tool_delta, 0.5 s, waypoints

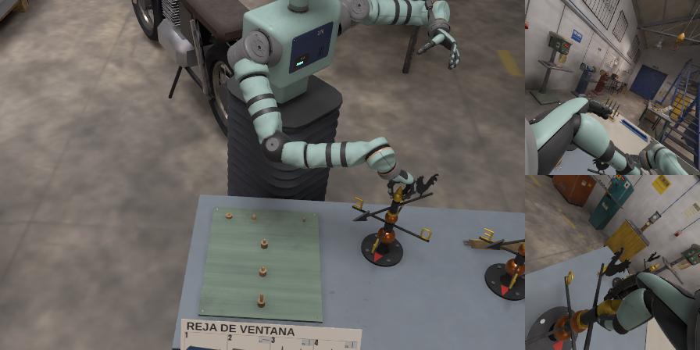R 443 1120 1125, 0 100 0, 100 0 5, 19, tips 12 23 104, 20 53 105, 5 55 105. L 530 802 1372, -61 31 -73, -76 3 65, 81, tips 13 10 103, 18 -89 104, 3 -89 105. Base. Camera 2124, 3 68 73, 100 -4 0

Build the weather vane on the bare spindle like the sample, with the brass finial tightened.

R499499502501500607485t501510498i499495499m500494498 L500500500500500500500 B500500500
